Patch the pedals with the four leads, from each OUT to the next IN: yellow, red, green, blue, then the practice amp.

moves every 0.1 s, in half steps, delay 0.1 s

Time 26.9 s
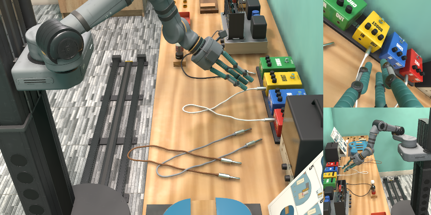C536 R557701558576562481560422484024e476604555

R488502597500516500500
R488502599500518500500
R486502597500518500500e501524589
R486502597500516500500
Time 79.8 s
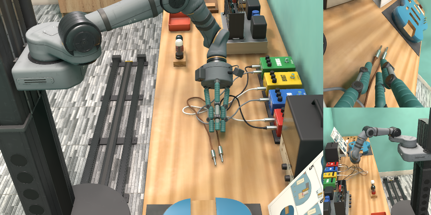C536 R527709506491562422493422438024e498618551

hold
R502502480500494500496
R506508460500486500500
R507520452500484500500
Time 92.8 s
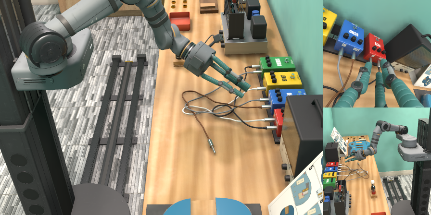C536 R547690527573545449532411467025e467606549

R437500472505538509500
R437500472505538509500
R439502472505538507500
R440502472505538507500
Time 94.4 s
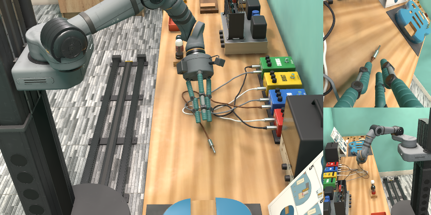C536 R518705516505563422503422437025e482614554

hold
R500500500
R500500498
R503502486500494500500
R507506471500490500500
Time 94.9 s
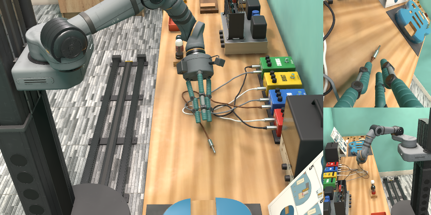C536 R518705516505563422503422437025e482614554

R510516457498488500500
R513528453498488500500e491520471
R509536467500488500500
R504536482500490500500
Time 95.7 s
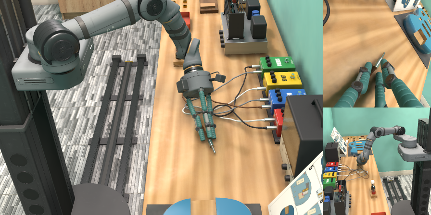C536 R520715505514562422511421440025e481620548

R502510500
R502514500
R500512500
hold
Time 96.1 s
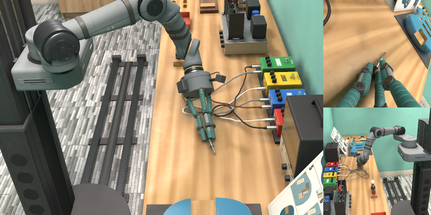C536 R521716505514562423511421439011e481621548

hold
hold
hold
hold
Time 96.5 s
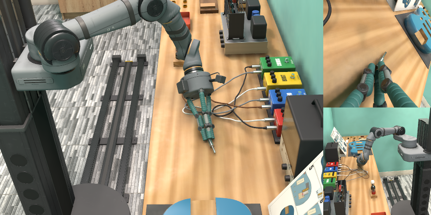C536 R521716505514562423511421439009e481621548

hold
hold
hold
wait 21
R501498494502494500500
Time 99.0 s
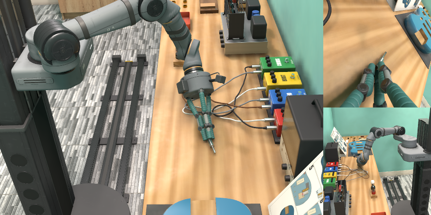C536 R521716505514562423511421439009e481621548

R503490490502484500500
R506480484500474500500
R508472483500468498500
R510468479500466500500
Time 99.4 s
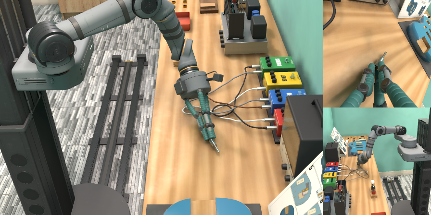C536 R522713503525562426520422441009e477617545

R517470476500464500500
R523476472500464500500
R525482470500464500500e459482450
R529488469500462500500e465486444
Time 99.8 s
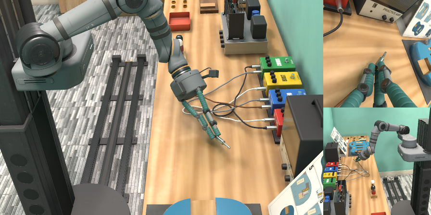C536 R526707497544562435535422448009e469609537

R531492469500462498500e479486444
R533498469500464498500e489492445
R535500469500464500500e494496439
R535502469500462500500e497496433
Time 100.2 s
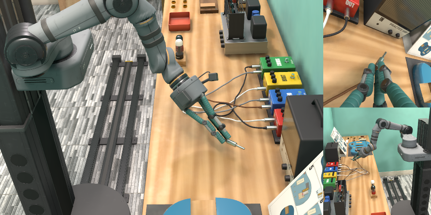C536 R533706490562562452549422462009e464606522

R535506471500462500500e497506433
R541502474500462498500
R540506478502462498500
R540508480502462498500
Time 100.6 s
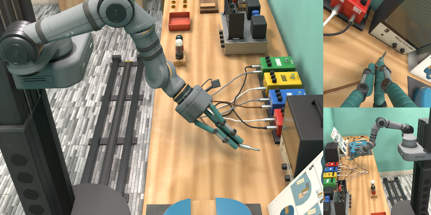C536 R540707485571562468557422475009e463607512

R542506482500462498500
R538508486500464498500
R533506491500466500500
R525504494500476500500
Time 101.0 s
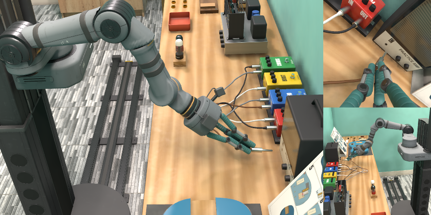C536 R548709482578562488561422491009e462611499

R519502496500488498500
hold
hold
R500500500500500500500e520488498
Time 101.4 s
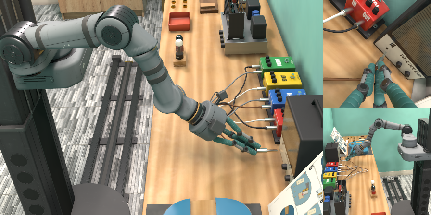C536 R551709482579562495562421496009e464613493

Re519488496
R504502500
hold
hold
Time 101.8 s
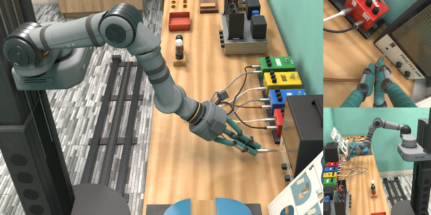C536 R551709482578562495562421496009e466612493

hold
hold
hold
hold
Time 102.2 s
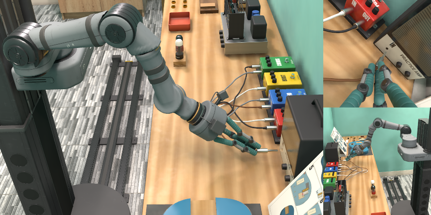C536 R551709482579562495562421496009e466612493

R508500503500498500500
R514500503
R516500502
R516500500
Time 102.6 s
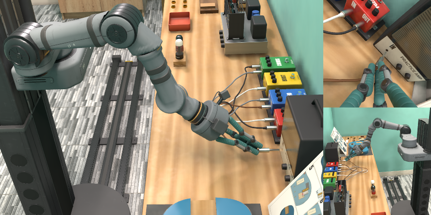C536 R553709482578562496562421496009e468612493

R516498500
R516500500
R510500499
hold
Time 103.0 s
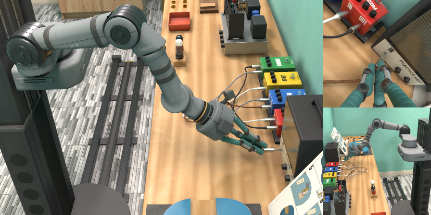C536 R556709482578562496562421496009e469613493

hold
hold
R500500500
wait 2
R512500499
R522500498
R528498499
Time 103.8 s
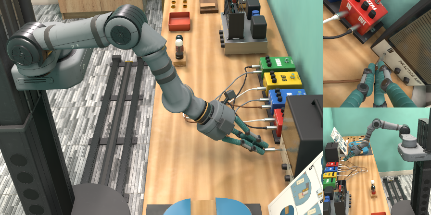C536 R557709482578562496562421496009e470613493

R532496499
R532494499
R536494500
R540494498
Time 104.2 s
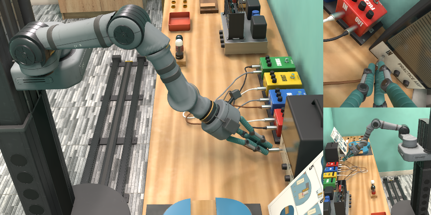C536 R560709482577564496564423496009e472614493

R536494500
R528492499
hold
hold
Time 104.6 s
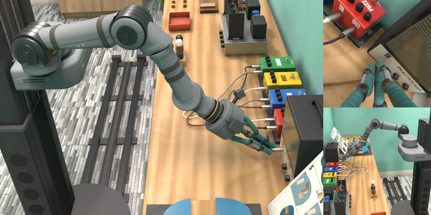C536 R562709482577564496564423496009e474614493

R518496498
R506498499
R502498498
R498498500
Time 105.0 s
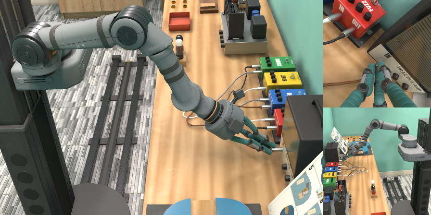C536 R562709482578562496562422496009e473614493

R496498500
hold
hold
R498496498500500500515
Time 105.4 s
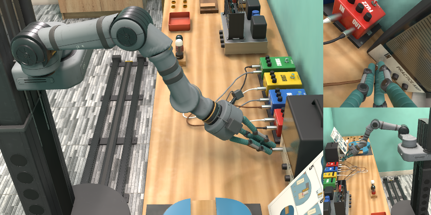C536 R562709482579562496562421496009e472614493

R498492498500500500540
R494480499500500500540
R488472501500500500540
R478458502500500500537
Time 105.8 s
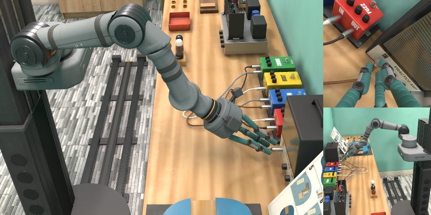C536 R561706481579562496562421496025e472613493

R466444503
R451432503
R441428504
R437432504e435434506
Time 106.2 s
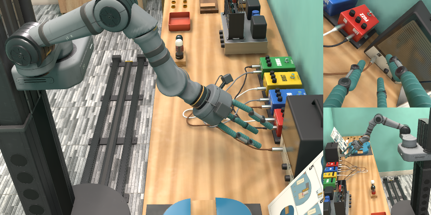C536 R552694482579561495561421496058e464601494

R441442504e439444506
R451458503e449456505
R466472503e468466503
R482486500e488480499
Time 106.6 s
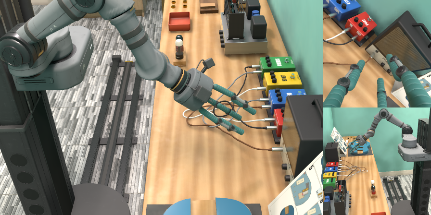C536 R541682482579561495561421496058e452589495

hold
hold
hold
hold
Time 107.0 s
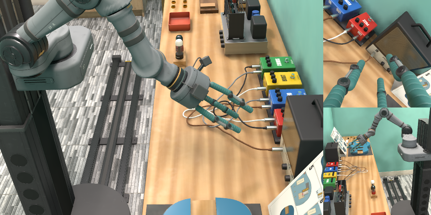C536 R539681483579562496562421496058e450586495

hold
hold
hold
hold
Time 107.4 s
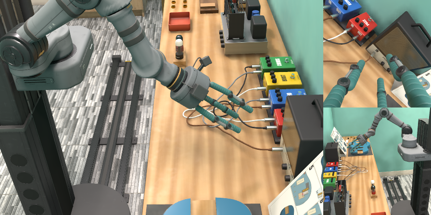C536 R539681483579562496562421496058e450586495

hold
hold
hold
hold
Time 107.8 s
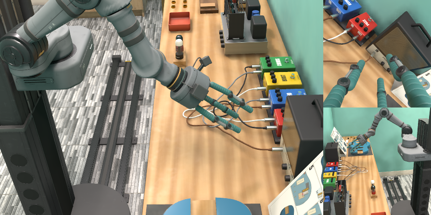C536 R539681483579562496562421496058e450586495

done
